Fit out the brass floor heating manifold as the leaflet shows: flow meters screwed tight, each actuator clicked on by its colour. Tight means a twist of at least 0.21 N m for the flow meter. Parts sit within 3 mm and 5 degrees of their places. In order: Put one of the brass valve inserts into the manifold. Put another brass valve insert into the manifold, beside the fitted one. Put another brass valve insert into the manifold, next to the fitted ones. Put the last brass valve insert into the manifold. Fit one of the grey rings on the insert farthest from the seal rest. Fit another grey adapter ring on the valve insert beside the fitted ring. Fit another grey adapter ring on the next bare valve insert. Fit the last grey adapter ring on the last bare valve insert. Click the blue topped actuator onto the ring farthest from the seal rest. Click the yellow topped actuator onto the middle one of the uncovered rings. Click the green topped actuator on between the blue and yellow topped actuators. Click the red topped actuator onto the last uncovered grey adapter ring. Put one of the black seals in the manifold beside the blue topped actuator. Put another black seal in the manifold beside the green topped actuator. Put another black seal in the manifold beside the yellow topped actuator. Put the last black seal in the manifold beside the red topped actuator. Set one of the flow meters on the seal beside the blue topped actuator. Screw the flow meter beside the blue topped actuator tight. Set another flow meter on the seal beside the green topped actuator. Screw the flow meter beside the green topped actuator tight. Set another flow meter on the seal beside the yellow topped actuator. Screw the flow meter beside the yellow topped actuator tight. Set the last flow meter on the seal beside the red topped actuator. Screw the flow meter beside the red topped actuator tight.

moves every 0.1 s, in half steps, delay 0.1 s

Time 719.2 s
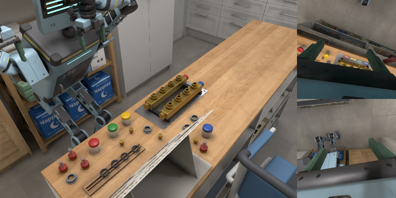C540 R375608414499600500444500417110e310585440 L436621480500600500556500583110e469596543

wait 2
R500502500 L500502500
Re494492497 Le504494501
Re492486497 Le506488503
Re490482496 Le507484504
Re492482494 Le508484503
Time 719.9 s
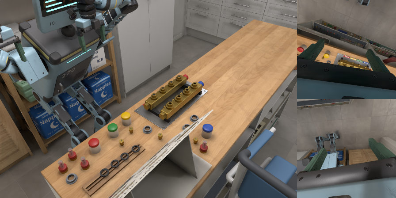C540 R374608414499600500444500417110e308583439 L436621480500600499556500583110e470594544

R501502499e489478494 Le508482503
Re489476494 Le510480504
Re487474493 L501502499e510476504
Re489472491 Le510476504
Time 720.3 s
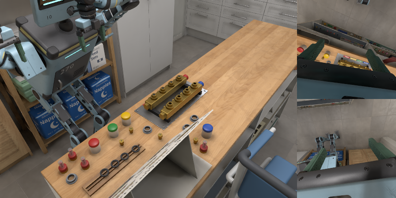C540 R375608414499600500444500417110e306578438 L436621480500600500556500583110e472589544

Re489470491 L500502500e510474504
Re489470491 Le507474504
Re490470493 Le507474504
Re490468493 Le506474506
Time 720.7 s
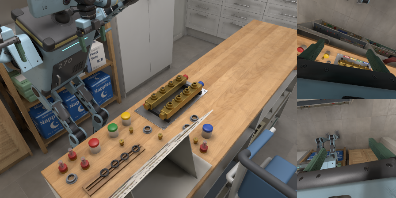C540 R375609414499600500444500417110e303571436 L436621480500600500556500583110e474583545

Re490466493 Le504472504
R499500499e492466491 Le503472506
R499500499e493470493 L501500501e501474504
Re494474494 L500498500e500478506
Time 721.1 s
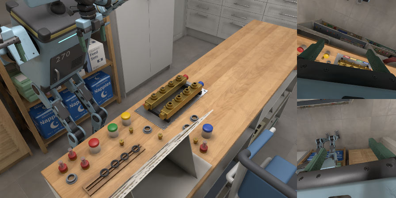C540 R375609414499600500444500417110e301564435 L436621480500600500556500583110e474577546

R500498500e496480496 L500498500e500482503
Re497484497 Le499486501
hold
R500498500 L500498500
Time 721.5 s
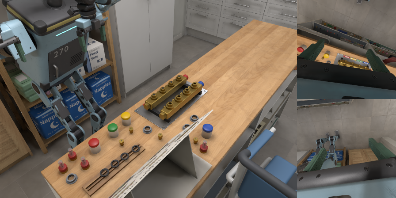C540 R375608414499600500444500417110e301561434 L436621480500600500556500583110e474574547

hold
hold
hold
hold
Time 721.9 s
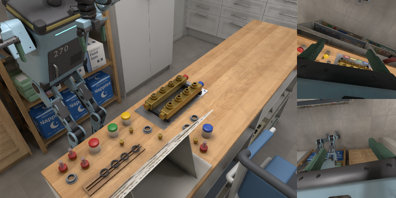C540 R375608414499600500444500417110e301561434 L436621480500600500556500583110e474575547

B501499499
B505495496
B511490492
B517485487
B522480482
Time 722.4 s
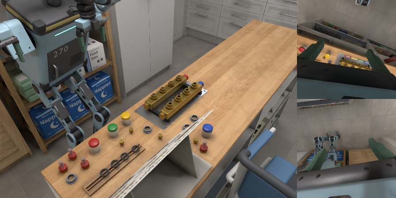C540 R373608411499600500443499418110e300561430 L436621476500600499557501582110e475575539

B526475479
B530471476
B533468473
B536466471
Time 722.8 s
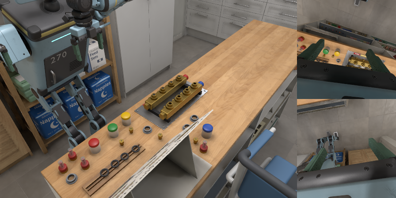C540 R368608394499600500437500422110e295561418 L435621455500600499562501578110e479575514

B538464469
B539462468
B540462468
B539463469
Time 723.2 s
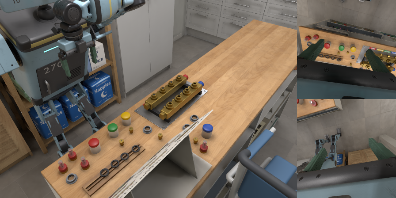C540 R359608372499600500430500428110e289561402 L432621426500600500570501572110e480575480

B538464469
B535466471
B533468473
B529472476
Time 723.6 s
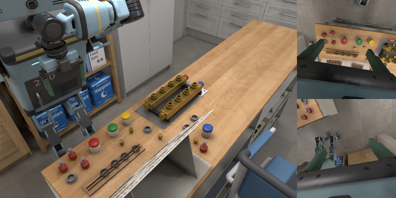C540 R347608349499600500423500436110e281561388 L425621395500600500576500565110e479575449

B525476480
B521481484
B516485487
B510490491
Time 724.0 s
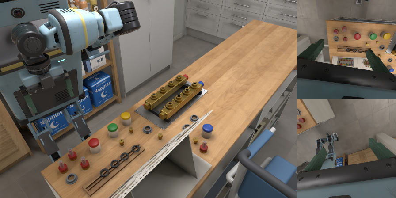C540 R340608337499600501420500440110e276561380 L420621380500600500580500560110e477574431

B505496496
hold
hold
hold
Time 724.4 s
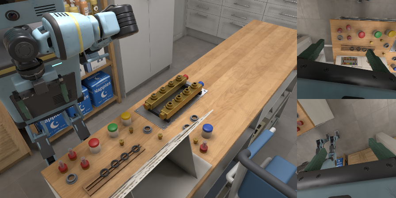C540 R339608336499600500420500440110e276561379 L419621378500600500580500560110e477574428

hold
hold
hold
hold
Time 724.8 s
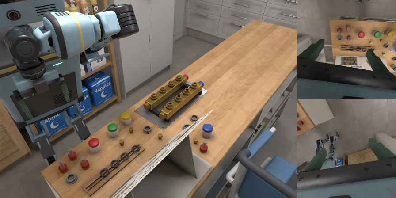C540 R339608336499600500420500440110e276561379 L419621378500600500580500560110e477575428

hold
E512505
E537517
E570532
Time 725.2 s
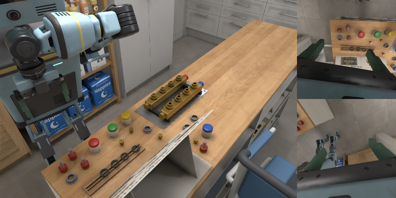C540 R339608336499600500420500440110e276561379 L419621378500600500580500560110e477574428

E602546
E627557
E642564
E644565
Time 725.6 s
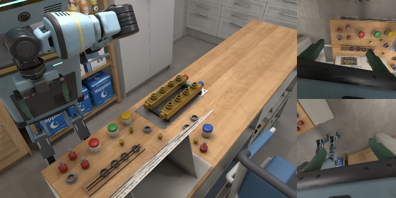C540 R339608336499600500420500440110e276561379 L419621378500600500580500560110e477574428

E633560
E611550
E579535
hold
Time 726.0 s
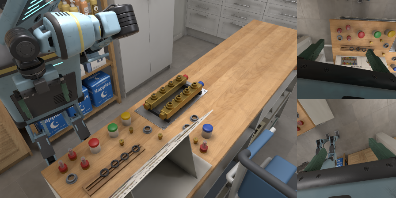C540 R339608336499600500420500440110e276561379 L419621378500600500580500560110e477574428

hold
hold
hold
hold
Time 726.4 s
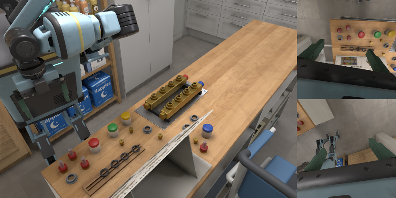C540 R339608336499600500420500440110e276561379 L419621378500600500580500560110e477574428

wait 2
L532510508500494500460
L566520519500488500460
L590528525500486500460
L600530528500484500460e565522557
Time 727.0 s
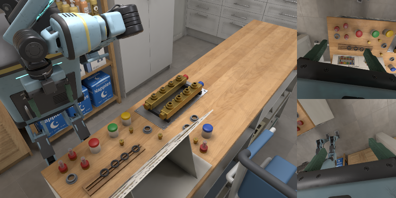C540 R339608336499600500420500440110e276561379 L431625381500600499576501565075e486578435

L602530528500482500460e563522563
L600530528500482500472e559526565
L600532528502482500500e553528565
L602532528502482500500
